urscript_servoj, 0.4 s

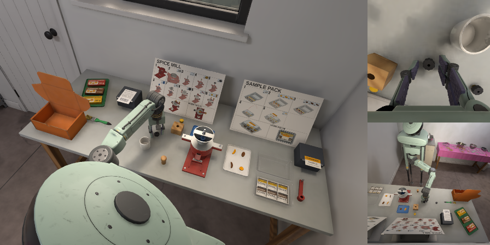R joints -59 88 81 77 -86 -98 -47, 793 215 30, 1 0 -100, -50 87 -1, 47. Torso joints 617. Base. Camera 60 -94 1004, 65 15 -74, 30 -95 7
servoj([-1.0313, 1.5310, 1.4135, 1.3491, -1.4982, -1.7073, -0.8285])
rq_move(156)
set_torso([0.617])
set_base([0.000, 0.000, 0.0000])

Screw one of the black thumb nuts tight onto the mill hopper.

servoj([-1.0313, 1.5319, 1.4127, 1.3490, -1.4990, -1.7080, -0.8281])
rq_move(222)
